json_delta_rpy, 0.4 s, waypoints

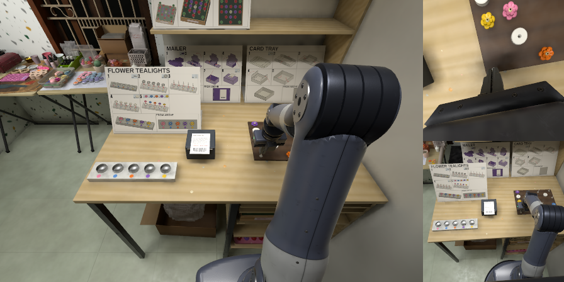R 518 -115 55, 24 -2 -97, -4 -100 1, 1. Base. Head -6 45. Camera 22 144 632, 70 -7 -71, -10 -99 0

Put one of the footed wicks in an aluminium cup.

{"arm": {"position": {"x": -48.4, "y": 144.9, "z": 17.5}, "rotation": {"roll": 0.0, "pitch": -0.1, "yaw": 5.6}, "grip": 0.00}, "base": {"forward": 0.0, "left": -0.1, "turn_left": 0.0}}
